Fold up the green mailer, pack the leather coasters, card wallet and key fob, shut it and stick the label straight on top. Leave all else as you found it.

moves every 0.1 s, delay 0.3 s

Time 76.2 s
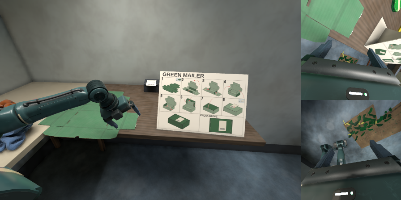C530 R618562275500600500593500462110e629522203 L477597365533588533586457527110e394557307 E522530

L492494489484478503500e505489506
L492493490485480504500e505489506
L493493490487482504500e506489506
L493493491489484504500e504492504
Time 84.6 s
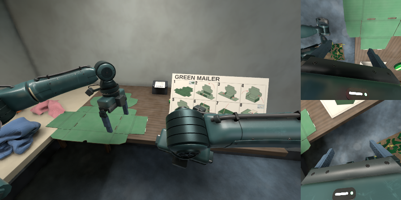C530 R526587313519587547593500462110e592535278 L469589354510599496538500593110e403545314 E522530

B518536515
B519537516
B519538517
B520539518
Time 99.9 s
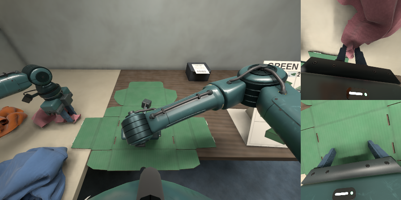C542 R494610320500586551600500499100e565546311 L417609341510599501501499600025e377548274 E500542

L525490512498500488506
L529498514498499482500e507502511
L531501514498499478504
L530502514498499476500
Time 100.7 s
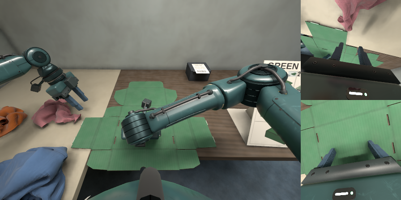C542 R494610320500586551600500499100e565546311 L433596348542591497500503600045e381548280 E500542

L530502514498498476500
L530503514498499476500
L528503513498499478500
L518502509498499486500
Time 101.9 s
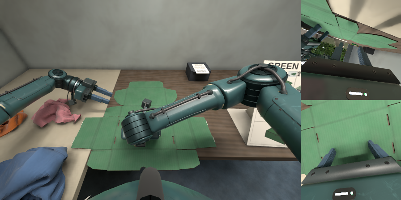C542 R494610320500586551600500499100e565546311 L458597358588547494501510599045e392564288 E500542

L504517498
L501513500e502501501
L500510501
L500508501
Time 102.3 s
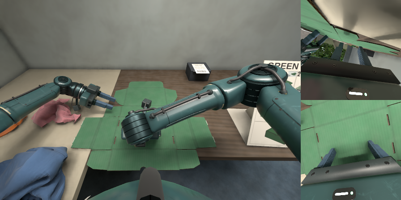C542 R494610320500586551600500499100e565546311 L461605356588547495500510600045e393568287 E500542

L500507501499500501500
hold
hold
R500510501 L503503500
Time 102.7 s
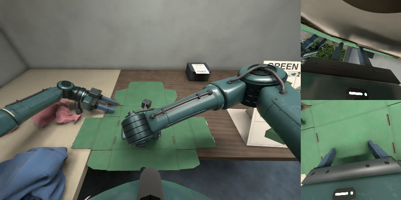C542 R494610320500586551600500499100e565546311 L461610356588546495500510600045e394569288 E500542

R500511501 L506503499
R500512501 L509503498
L511502498
R500513501 L510502498
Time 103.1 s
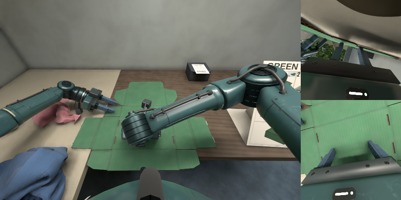C542 R494610321500586551600500499100e565546311 L461610356588547495500510599045e394569288 E500542

L509503497
L508503497
L508503497
L509503497
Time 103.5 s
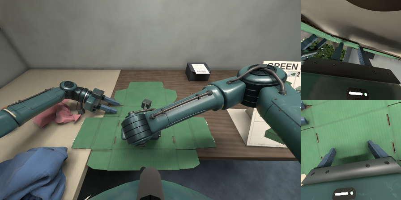C542 R494610321500586551600500499100e565546311 L465610355588547495500510599045e394569288 E500542

L510503497499501499500
hold
L507503496
L507503496
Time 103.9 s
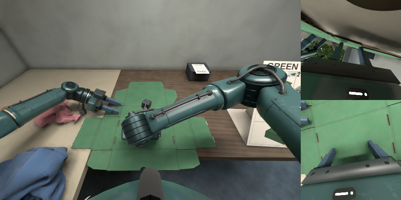C542 R494610320500586551600500499100e565546311 L467610355588548496499509600046e393570287 E500542

hold
hold
hold
L506502495499503499500
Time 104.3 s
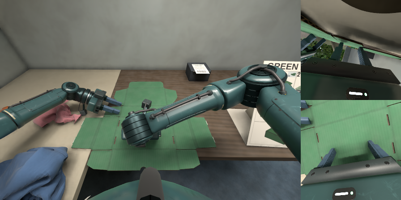C542 R495610321500586551600500499100e565546311 L467610355588547498498509600046e393570287 E500542

L506499494503503500500
L506495493508503500500
L506490492512503499500
L506489490514503499500
L506489488516503499500
L506490486516503499500
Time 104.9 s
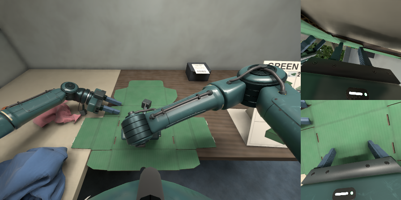C542 R494610320500586551600500499100e565546311 L467609354588548501498502600047e391569285 E500542

L506493488510504499500
hold
hold
hold
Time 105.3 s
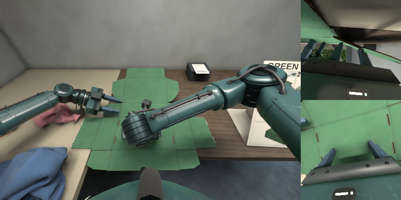C542 R494610320500586551600500499100e565546311 L468604352588546513497478598047e385569278 E500542

L502507501489504499500
L499512507479503499500
L495516510474503499500
L491515509476502499500e521498523
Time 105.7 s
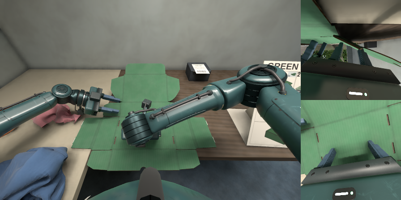C542 R494610320500586551600500499100e565546311 L468603351588546514497475597047e385569277 E500542

L494512504485501500500e513498514
L500508500
R500513501 L508504496
L511503495
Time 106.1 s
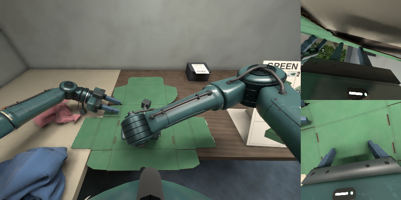C542 R494610321500586551600500500100e564546311 L467608354588547497501505600045e393570287 E500542

L511500495502501499500
L510497494505502499500
L509494493508503499500
L509492492510503499500
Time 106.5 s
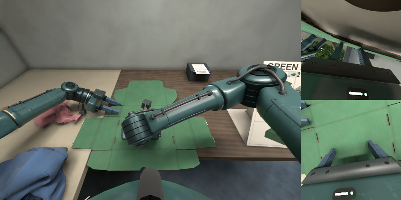C542 R495611321500586551600500499099e565546311 L467610354588548497499509600046e393569287 E500542

L508492491511503499500
L508492490512504499500
L508493489513504499500
L508493488513504500500
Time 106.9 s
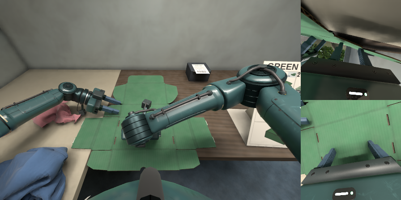C542 R494611320500586551600500499099e565546311 L467608354588548504497497600046e389569283 E500542

L508493486514504500500
L508493485515504499500
L508495484515504499500
L508496483515504500500
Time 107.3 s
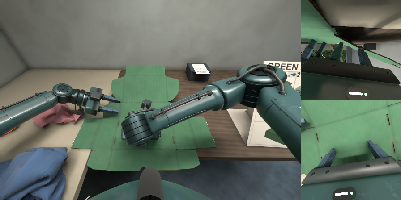C542 R494611320500586551600500499099e565546311 L467604352587547514497477597047e385568278 E500542

L508497482516504501500
L508499481516504501500
L508502480517504500500e493501484
L507503480516504500500e494502484
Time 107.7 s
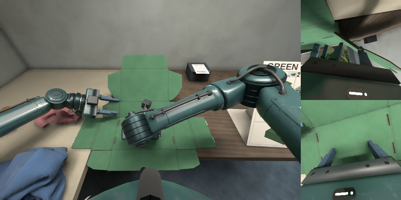C542 R494611320500586551600500499099e565546311 L467601348587543523497457590046e380568271 E500542

L507505479510504501500
L507505481503504501500
L507506492
L507505505496504501500
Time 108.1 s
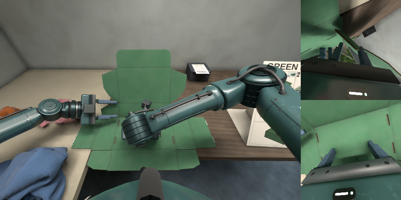C542 R494611321500586551600500499099e565546311 L467599343587535534497435576046e376568262 E500542

L506505513488504500500
L506505516480503500500
L505506516476503500500
L504508515476503500500
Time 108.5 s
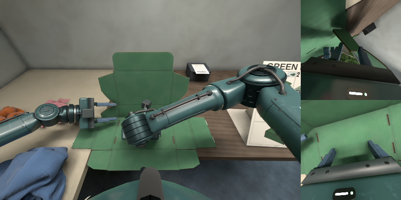C542 R494611321500586551600500499099e565546311 L467598339587533536497429571046e375568261 E500542

L504510515476502499500
L501511514477502499500
L490507514483502499500
L479502513488501499515
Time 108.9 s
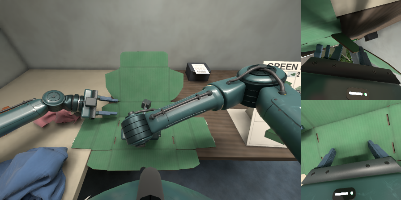C542 R494611321500586551600500499099e565546311 L467600347588542523499454589046e380568271 E500542

L475499510490500497500
R502513501498501500500 L480496506489500494530
L489500499487501492500
L490500498487500492527
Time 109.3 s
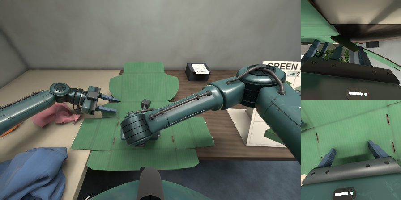C542 R494610321500586552600500500099e564546311 L464603352588546509501478597045e385569278 E500542

L489500498487500492500
L491500499488500492500
L495501500493500495500
hold
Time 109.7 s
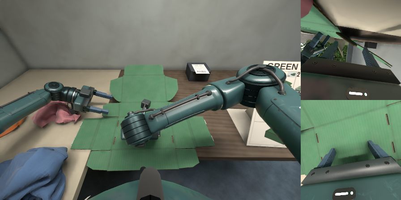C542 R494611321500586552600500500099e564546311 L457601352593538502500495600081e386569280 E500542

L499501501
hold
hold
hold
hold
